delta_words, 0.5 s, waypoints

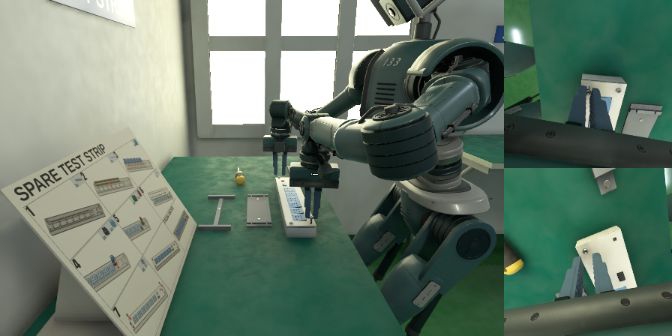R 93 344 1068, 0 100 0, 99 0 -16, 15. L 143 341 729, 0 100 1, -99 0 13, 8. Base. Camera 402, 0 30 96, 100 0 0

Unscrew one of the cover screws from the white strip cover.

R right 1 up 6 near 126 ccw 6 L up 22 near 81 tipaway 0 close 8 B500500500
